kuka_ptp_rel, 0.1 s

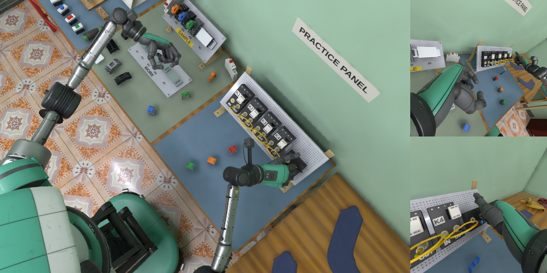R joints 66 28 -50 84 3 -82 99, 720 -211 136, 55 8 -83, 52 -81 27, 0, tips 65 96 80, 23 54 80, 5 55 83, -12 52 79, -29 49 69. L joints 79 39 -30 46 102 -93 14, 619 272 239, -37 -80 -47, -93 29 23, 12, tips 18 -28 106, 18 -66 108, 6 -44 74, -10 -40 66, -22 -39 60. Torso joints 217. Base. Camera 382 -212 1125, 19 23 -95, 77 -64 0

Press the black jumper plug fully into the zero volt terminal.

R: PTP_REL {A1 0.01, A2 -0.30, A3 -0.07, A4 -0.81, A5 -0.16, A6 0.56, A7 0.06}
L: PTP_REL {A1 0.15, A2 -0.13, A3 -0.07, A4 -0.31, A5 -0.07, A6 -0.03, A7 -0.12}
L: GRIP(11.9)
